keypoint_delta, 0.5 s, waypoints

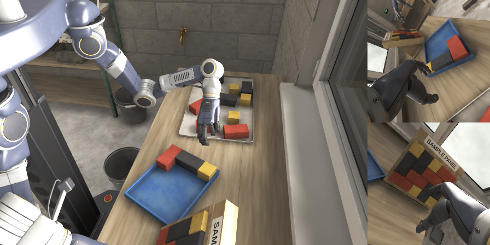R -191 600 211, 0 100 0, 98 0 -21, 96, tips 15 -12 123, 21 106 124, 4 106 125, -13 107 122, -28 104 102. L 62 668 689, 18 98 -8, 37 0 93, 63, tips 15 -8 125, 24 -85 126, 7 -85 125, -10 -40 66, -21 -39 59. Base. Camera 775, -3 66 75, 100 4 0

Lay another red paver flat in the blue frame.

R500500500500500501500499501 L637515590427504524491505512t500500500i500500500r500500500l501500500 B500500500
